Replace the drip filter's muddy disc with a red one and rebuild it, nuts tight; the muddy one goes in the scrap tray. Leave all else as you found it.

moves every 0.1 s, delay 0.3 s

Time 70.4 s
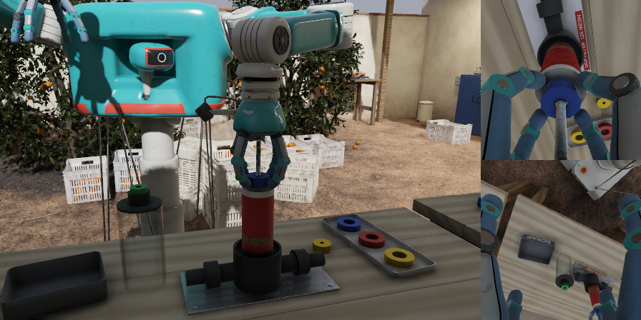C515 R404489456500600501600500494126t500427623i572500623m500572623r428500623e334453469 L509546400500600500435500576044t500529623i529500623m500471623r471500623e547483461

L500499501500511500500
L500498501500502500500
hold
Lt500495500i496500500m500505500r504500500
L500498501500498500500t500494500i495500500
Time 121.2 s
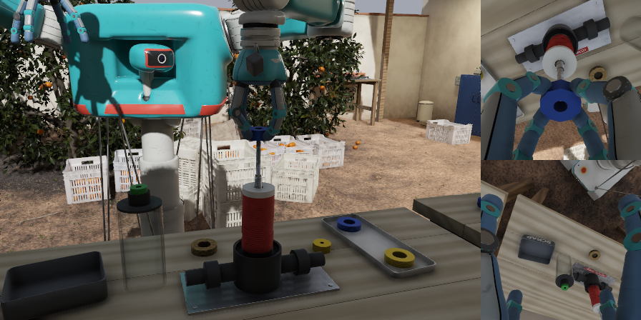C515 R404489456500600501600500494126t500427623i572500623m500572623r428500623e334453469 L508527400500600500421500438029t500520622i521500622m500479622r479500622e547477461

L500501501
hold
hold
L500509501
L500520501
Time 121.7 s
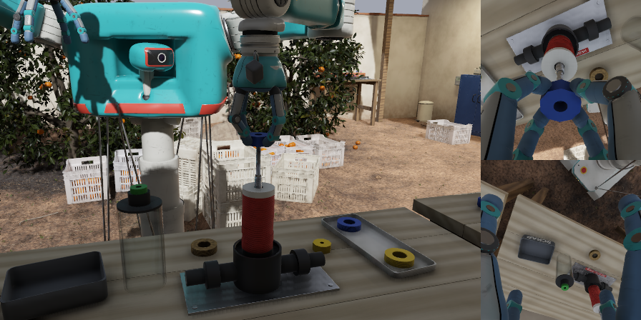C515 R404489456500600501600500494126t500427623i572500623m500572623r428500623e334453469 L508530400500600500421500438029t500520622i521500622m500479622r479500622e547478461

L500525501
L500524501
L500519502
L500513502i460499468r540499468
L499510501i460499468r540499468
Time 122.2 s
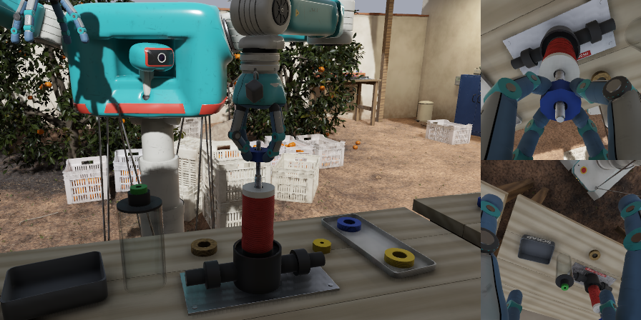C515 R404489456500600501600500494126t500427623i572500623m500572623r428500623e334453469 L508536400500600500421500438029t500520622i521500622m500479622r479500622e547482461

L499509501500502500500i460499468r540499468
L500506501500512500500i460499468r540499468
L499502502500524501500i460499468r540499468
L499502502500539501500i460499468m500541466r541499467e501499501
L499502502500552500500i459499467r541499467
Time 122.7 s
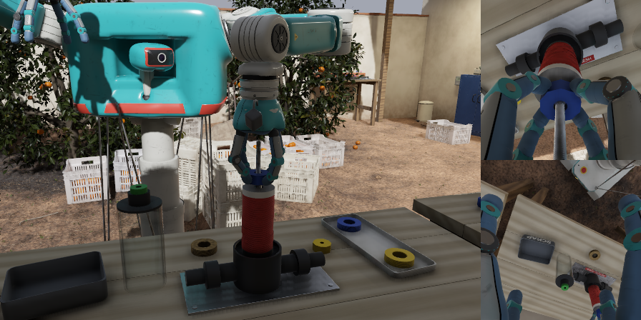C515 R404489456500600501600500494126t500427623i572500623m500572623r428500623e334453469 L508546400500600500421500438029t500520622i521500622m500479622r479500622e547486461

L499502502500556500500i460499468r541499467
L500502502500557501500i460499467r541499467
L500502502500558501500i460499467r541499467e501499501
L500502502500558500500i459498467r541498467
L500502501500557500500i459498468r541498467
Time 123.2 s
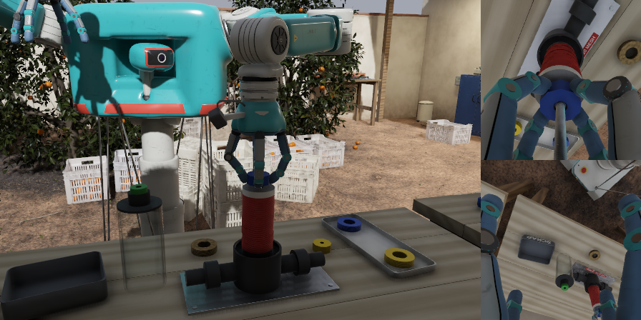C515 R404489456500600501600500494126t500427623i572500623m500572623r428500623e334453469 L508546400500600499400500500029t500520622i521500622m500478622r479500622e547486461

L500502501501557501500i460498468r541498467
L500502501500558501500i460498467r541498466
L500502501500558500500i459498467r541498466e499499499
L500502501500558500500i459498467r541498466
L500502501500558501500i459498467r541498467
